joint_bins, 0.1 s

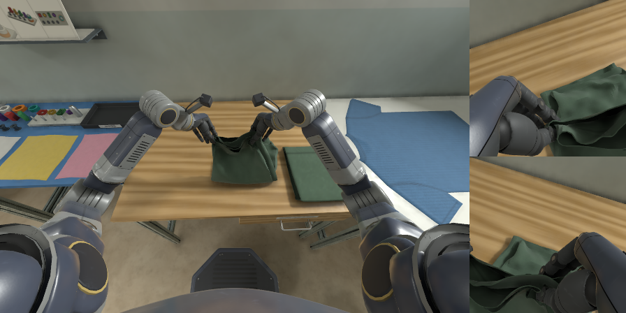R joints 33 51 -56 103 46 -88 54, 504 -62 318, -15 42 -89, 99 1 -16, 0, tips 13 37 125, 23 51 125, 5 53 128, -13 47 122, -27 49 109. L joints 39 55 -63 103 50 -84 56, 507 75 313, -15 -42 -89, -99 0 17, 0, tips 13 -42 124, 23 -54 127, 1 -50 127, -13 -47 122, -28 -49 110. Torso joints 575. Base. Head 0 54. Camera 107 0 766, 58 0 -82, 0 -100 0

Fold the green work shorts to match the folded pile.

124 131 130 119 129 130 127 0 128 128 128 128 128 128 128 128 128 128 128 128 128 128 128 124 130 130 119 130 129 127 0 128 128 128 128 128 128 128 128 128 128 128 128 128 128 128 128 128 128 128 128 128
